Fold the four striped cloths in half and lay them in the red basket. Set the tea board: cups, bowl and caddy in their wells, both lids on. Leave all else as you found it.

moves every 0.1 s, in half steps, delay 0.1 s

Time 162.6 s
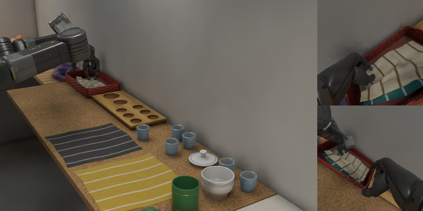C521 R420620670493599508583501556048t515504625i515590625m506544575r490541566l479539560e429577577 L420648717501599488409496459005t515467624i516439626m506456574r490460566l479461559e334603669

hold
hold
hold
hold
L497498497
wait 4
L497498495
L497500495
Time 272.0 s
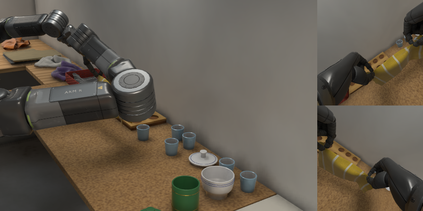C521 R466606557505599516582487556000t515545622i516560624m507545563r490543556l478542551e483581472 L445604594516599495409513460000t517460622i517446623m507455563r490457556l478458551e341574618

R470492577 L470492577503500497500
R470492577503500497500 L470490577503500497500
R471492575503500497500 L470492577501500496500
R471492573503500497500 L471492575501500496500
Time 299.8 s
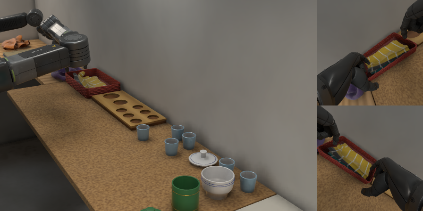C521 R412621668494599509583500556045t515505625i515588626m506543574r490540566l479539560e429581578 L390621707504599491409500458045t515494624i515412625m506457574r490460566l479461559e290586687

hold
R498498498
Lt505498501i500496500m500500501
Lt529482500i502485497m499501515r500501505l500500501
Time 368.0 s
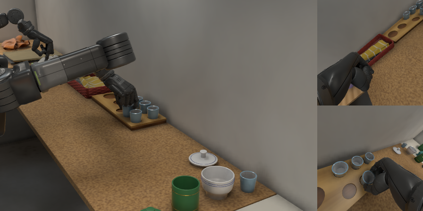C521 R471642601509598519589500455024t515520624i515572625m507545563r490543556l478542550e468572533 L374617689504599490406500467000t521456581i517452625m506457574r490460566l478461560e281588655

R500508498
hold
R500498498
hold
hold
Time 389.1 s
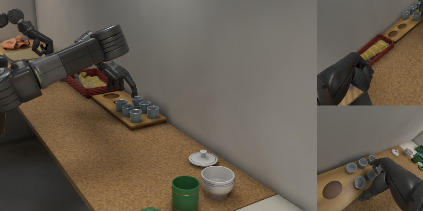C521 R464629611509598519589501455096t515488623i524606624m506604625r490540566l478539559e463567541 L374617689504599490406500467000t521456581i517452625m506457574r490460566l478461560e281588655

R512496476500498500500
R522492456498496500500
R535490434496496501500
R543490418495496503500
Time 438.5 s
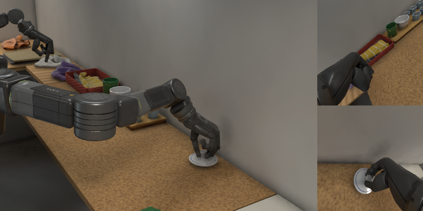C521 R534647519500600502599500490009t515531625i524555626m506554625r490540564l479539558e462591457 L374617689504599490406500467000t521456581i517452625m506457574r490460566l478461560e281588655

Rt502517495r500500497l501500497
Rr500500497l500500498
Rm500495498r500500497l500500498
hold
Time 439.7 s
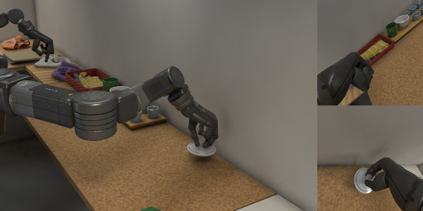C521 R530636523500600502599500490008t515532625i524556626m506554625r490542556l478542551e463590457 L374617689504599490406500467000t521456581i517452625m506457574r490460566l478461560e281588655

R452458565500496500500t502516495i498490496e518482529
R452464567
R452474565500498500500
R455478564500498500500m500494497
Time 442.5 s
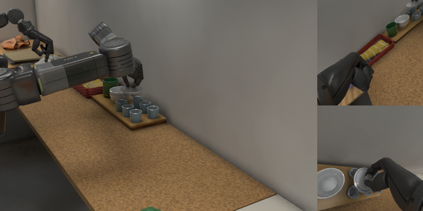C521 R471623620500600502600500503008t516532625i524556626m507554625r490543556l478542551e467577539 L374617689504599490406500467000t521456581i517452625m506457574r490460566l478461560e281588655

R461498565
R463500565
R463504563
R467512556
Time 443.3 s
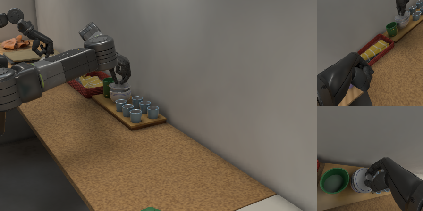C521 R461627638500600501600500503008t516532625i524556626m507554625r490543556l478542551e453580559 L374617689504599490406500467000t521456581i517452625m506457574r490460566l478461560e281588655

R500496498
hold
hold
R501498496
R501502496500498500500
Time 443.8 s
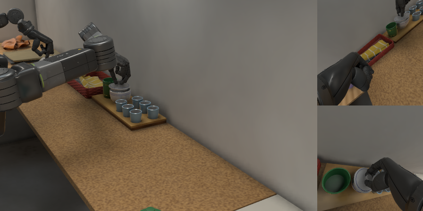C521 R461627638500600502600500504008t516532625i524556626m507554625r490543556l478542551e453580559 L374617689504599490406500467000t521456581i517452625m506457574r490460566l478461560e281588655

R501506496
R501508496
R501510496
R501510496
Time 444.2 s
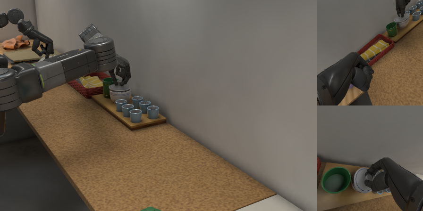C521 R461629638500600501600500504008t516532625i524556626m507554625r490543556l478542551e454580558 L374617689504599490406500467000t521456581i517452625m506457574r490460566l478461560e281588655

R499510496
R499508496
R500506498
R500506498
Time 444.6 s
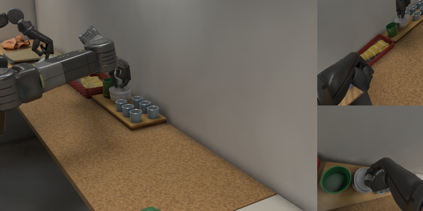C521 R461630638500600502600499504008t516532625i524555626m507554625r490543556l478542551e454581558 L374617689504599490406500467000t521456581i517452625m506457574r490460566l478461560e281588655

R498496498
hold
hold
hold
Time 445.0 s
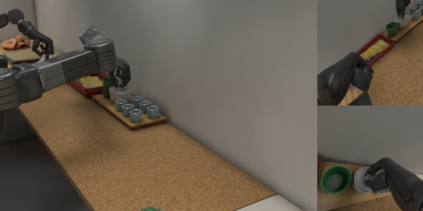C521 R461630638500600501600500504008t516532625i524555626m507554625r490543556l478542551e454581559 L374617689503599490406500467000t521456581i517452625m506457574r490460566l478461560e281588655

hold
R501498496
R501500496
R500502498
R500506498
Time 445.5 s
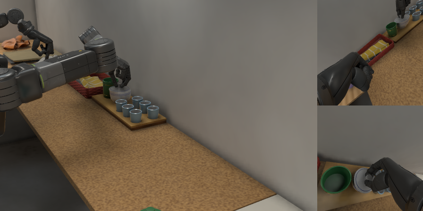C521 R461630638500600502600500504008t516532625i524555626m507554625r490543556l478542551e454581558 L374617689504599490406500467000t521456581i517452625m506457574r490460566l478461560e281588655

hold
hold
hold
hold
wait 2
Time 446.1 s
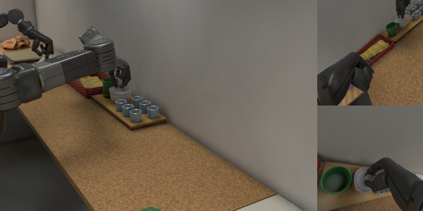C521 R461630638500600502600499504008t516532625i524555626m507554624r490543556l478542551e454581559 L374617689504599490406500467000t521456581i517452625m506457574r490460566l478461560e281588655

hold
R500498498500500500500
hold
hold
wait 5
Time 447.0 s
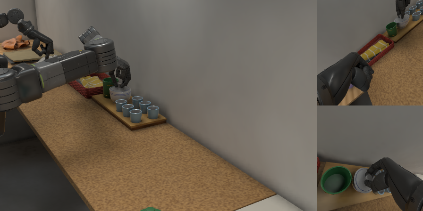C521 R461630638501600502600499504008t516532625i524555626m507554625r490543556l478542551e454581559 L374617689504599490406500467000t521456581i517452625m506457574r490460566l478461560e281588655

hold
Rt501513496i498492497m499496498
Rt500505499i499497499m500498499
Rt500499500i500501500m500501500
Rt500499500
Rt500499500i500502500m500502500
Rt500498500i500503500m500503500
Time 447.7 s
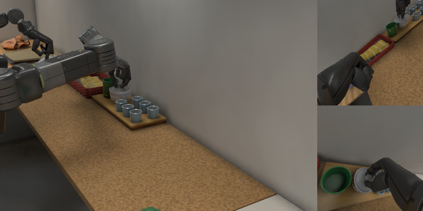C521 R461630638501600502600499504012t516529625i525557626m507555625r490543556l478542551e454581559 L374617689504599490406500467000t521456581i517452625m506457574r490460566l478461560e281588655

Rt500496500i500507500m500507500r500499501l500500501
Rt500491499i500513499m500513500r500498503l500498504
Rt500489500i499514500m500515501r500497504l500499503
Rt500494500r500499506l501498505
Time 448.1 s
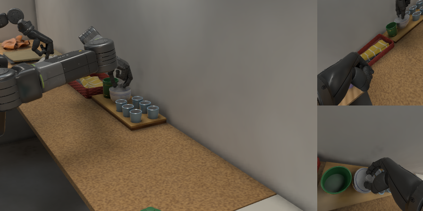C521 R461631638500600502600499504033t515521625i524569625m507568625r490541559l478540554e454581559 L374617689504599490406500467000t521456581i517452625m506457574r490460566l478461560e281588655

Rt500499500l501500503
Rr500500502l500500503
Rr500500502l500500502
Rr500500502
Rr500500502
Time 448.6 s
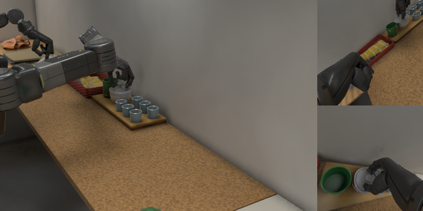C521 R461631638501600502600499504038t516520625i524574626m507573625r490541565l478540558e454581559 L374617689504599490406500467000t521456581i517452625m506457574r490460566l478461560e281588655

Rr500500502l501500501
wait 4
R501496494
hold
hold
R500498498500500502500
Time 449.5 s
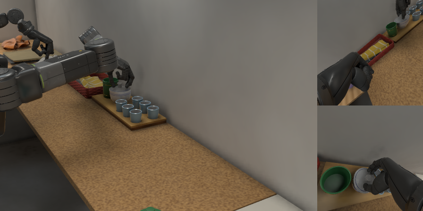C521 R461630638501600502600499504038t516520625i524574626m507573626r490541566l479540559e454581558 L374617689504599490406500467000t521456581i517452625m506457574r490460566l478461560e281588655

hold
hold
R498482498
R495468493502500500500
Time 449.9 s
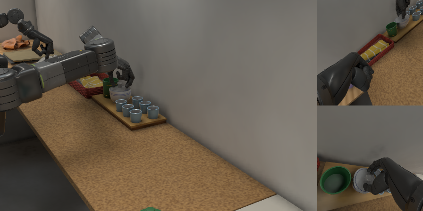C521 R461630638500600501600500504038t516520625i524574626m507573626r490541566l479540559e454581558 L374617689504599490406500467000t521456581i517452625m506457574r490460566l478461560e281588655

R494458470502502500500
R494462443500504500500
R497472421500506500500
R500486410500506500500e539468437
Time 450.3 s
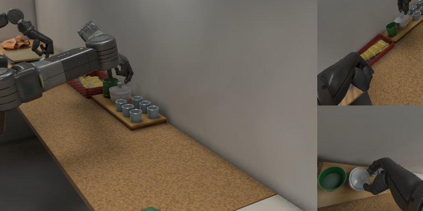C521 R460623632500600502600500503038t516520625i524574626m507573626r490541566l479540559e459577552 L374617689504599490406500467000t521456581i517452625m506457574r490460566l478461560e281588655

R503496404500506500500e537456428
R506498403500506500500e529444425
R506500403500506502500e524456430
R507500405498508502500e525470428
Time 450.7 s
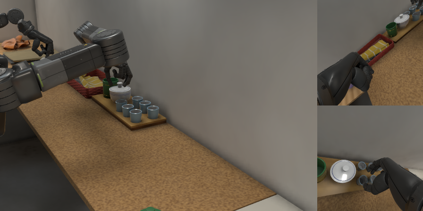C521 R461623614500600503600500499038t516520625i524574626m507573626r490541566l479540559e465568537 L374617689504599490406500467000t521456581i517452625m506457574r490460566l478461560e281588655

R509502404498508502500e520470429
R511502404498508502500e517474424
R513500405500508500500e518484420
R512504402500508500500e518498420
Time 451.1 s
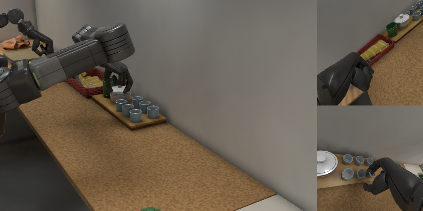C521 R463623595500600502600500494038t516520625i524574626m507573626r490541566l479540559e469563522 L374617689504599490406500467000t521456581i517452625m506457574r490460566l478461560e281588655

R516502403500508500500
R516500403498508502500
R516504403498508502500
R516504403498508500500
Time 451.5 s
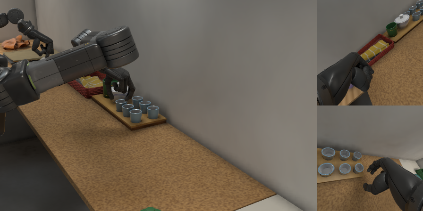C521 R466624577500600502599500488038t516520625i524574626m507573626r490541566l479540559e472565505 L374617689504599490406500467000t521456581i517452625m506457574r490460566l478461560e281588655

R518504404500508500500
R518504404500508500500
R520504402500508500500
R520504404498508500500
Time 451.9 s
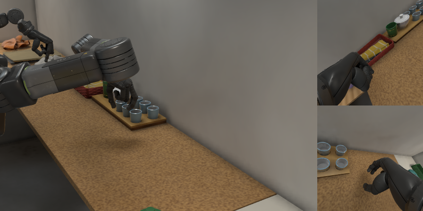C521 R469625558500600503599500483038t516520625i524574626m507573626r490541566l479540559e472570485 L374617689504599490406500467000t521456581i517452625m506457574r490460566l478461560e281588655

R518504404498508500500
R517506405498508500500
R517506405500508500500
R518506404500508500500
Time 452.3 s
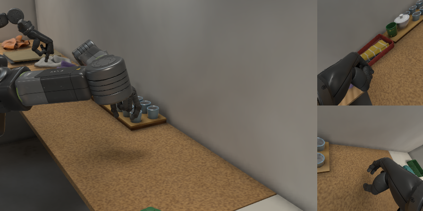C521 R473626538500600502597500477038t516520625i524574626m507573626r490541566l479540559e466579465 L374617689504599490406500467000t521456581i517452625m506457574r490460566l478461560e281588655

R518506404500508500500
R517506405500508500500
R515506407498508500500
R515506405498508500500
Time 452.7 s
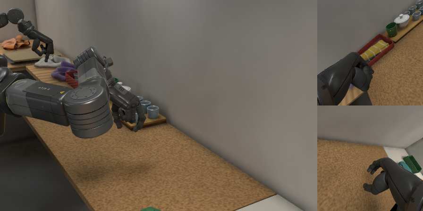C521 R477628521500600503596501473038t516520625i524574626m507573626r490541566l479540559e454591447 L374617689504599490406500467000t521456581i517452625m506457574r490460566l478461560e281588655

R515506405500508500500
R515508405500508500500
R513510405500510500500e410538445
R513512405498510500500e406514444
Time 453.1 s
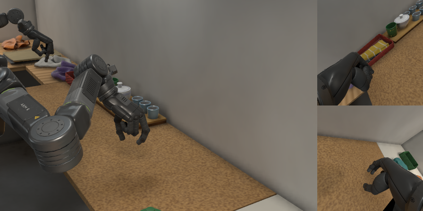C521 R480630501500600503594501467038t516520625i524574626m507573626r490541566l479540559e438602434 L374617689504599490406500467000t521456581i517452625m506457574r490460566l478461560e281588655

R515512405498510500500e407508450
R518512404498508500500e408516463
R519512408500508498500e416522473
R519516406500508498500e420524480
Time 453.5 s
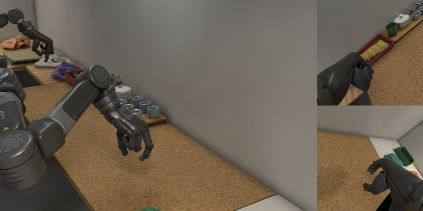C521 R484632482500600502592500461038t516520625i524574626m507573626r490541566l479540559e420605426 L374617689504599490406500467000t521456581i517452625m506457574r490460566l478461560e281588655

R518518410500508500500
R520520410500506500500
R522520413500504500500e443514491
R523522415e454514496
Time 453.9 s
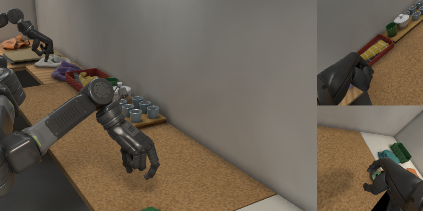C521 R487636464500600502591501458038t516520625i524574626m507573626r490541566l479540559e407608423 L374617689504599490406500467000t521456581i517452625m506457574r490460566l478461560e281588656

R525526417e462510497
R526530420498502498500e471508500
R523530433e482510500
R519524453e489506502
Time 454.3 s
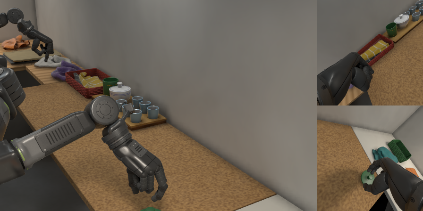C521 R492641450501600502590500457038t516520625i524574626m507573626r490541566l479540559e401610423 L374617688504599490406500467000t521456581i517452625m506457574r490460566l478461560e281588655

R512514476500500500500e498504502
Re500500500
hold
R500496502
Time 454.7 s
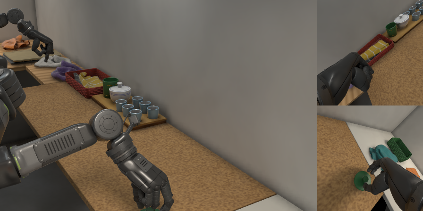C521 R494644446500600502590501457038t516520625i524574626m507573626r490541566l479540559e401610423 L374617688504599490406500467000t521456581i517452625m506457574r490460566l478461560e281588655

hold
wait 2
R501498504
hold
hold
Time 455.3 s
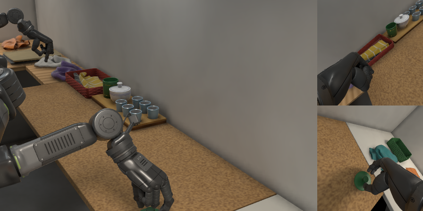C521 R494644446501600502590500457038t516520625i524574626m507573626r490541566l479540559e401610423 L374617688504599490406500467000t521456581i517452625m506457574r490460566l478461560e281588655

R500500502
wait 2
R500500500
R500502500
R500506500
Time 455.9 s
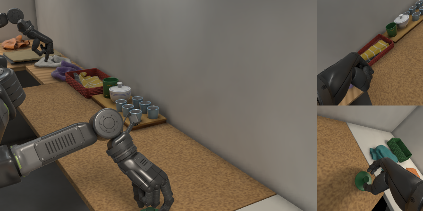C521 R494644447501600502590500457038t516520625i524574626m507573626r490541566l479540559e401610423 L374617688504599490406500467000t521456581i517452625m506457574r490460566l478461560e281588655

R500508502
R500510502
R500512502
R500512500
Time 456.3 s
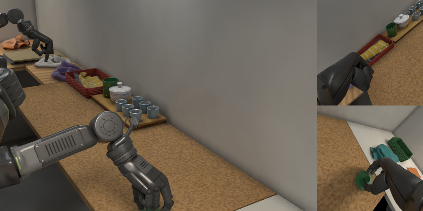C521 R494646447501600502590500457038t516520625i524574626m507573626r490541566l479540559e400610423 L374617688504599490406500467000t521456581i517452625m506457574r490460566l478461560e281588655

R500510500
R500506502
hold
hold
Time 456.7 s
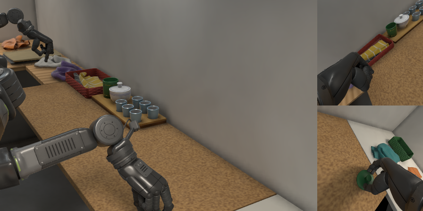C521 R494648447500600502590500457038t516520625i524574626m507573626r490541566l479540559e400610423 L374617688504599490406500467000t521456581i517452625m506457574r490460566l478461560e281588655

hold
Rt499504500i500496500m500496500
Rt499505500i500494500m500494500
Rt500505500i500494500
Rt500505500i500494500m500494500
Rt500505500i500494500m500494500
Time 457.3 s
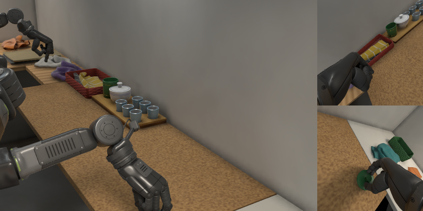C521 R494648447501600502590500457027t515525625i524568626m507567626r490541566l479540559e400610423 L374617688504599490406500467000t521456581i517452625m506457574r490460566l478461560e281588655

Rt500505500i500494500m500494500
Rt500505500i500494500m500494500
Rt500505500i500494500m500494500
Rt500505500i500494500m500494500
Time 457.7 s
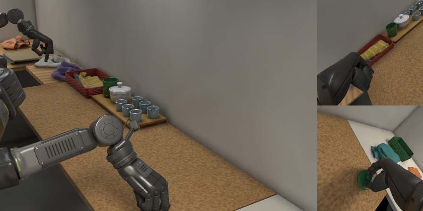C521 R494648447501600502590500457014t515531625i524560626m507560626r490541566l479540559e400610423 L374617688504599490406500467000t521456581i517452625m506457574r490460566l478461560e281588655

Rt500500499i500498500m500494500
Rt500506498i499496498m499498498
Rt501512496i499495497m499496497r500500497l500500498
Rt501516496i499494498m499496497
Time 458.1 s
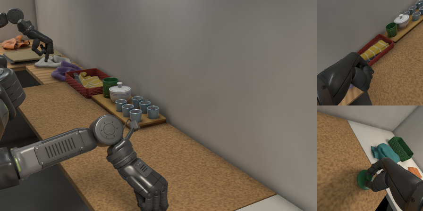C521 R494648447501600502590500457011t515531624i524557626m506556626r490541566l479540559e400610423 L374617688504599490406500467000t521456581i517452625m506457574r490460566l478461560e281588655

Rt502513496i499494498r500500497l501500497
Ri498493498m500495498r500500497
Ri498492497l501500498
Rm500495497r500500497l500500498
